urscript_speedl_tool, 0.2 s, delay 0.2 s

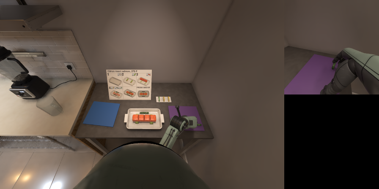R 334 751 380, 4 86 50, 100 0 -9, 71, tips 19 -5 149, 19 118 150, 8 53 89, -13 48 79. Base. Head 0 50. Camera 1724, 0 77 64, 100 0 0

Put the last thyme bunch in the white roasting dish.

speedl(in_tool([-0.056, 0.212, -0.009, -0.01, 0.15, 0.05]), a=5)
rq_move(98)
set_thumb([0.000, 0.000, 0.000])
set_index([0.000, 0.000, 0.000])
set_middle([0.000, 0.000, 0.000])
set_ring([0.000, 0.000, 0.000])
set_base([0.000, 0.000, 0.00])
set_head([0.00, 0.00])
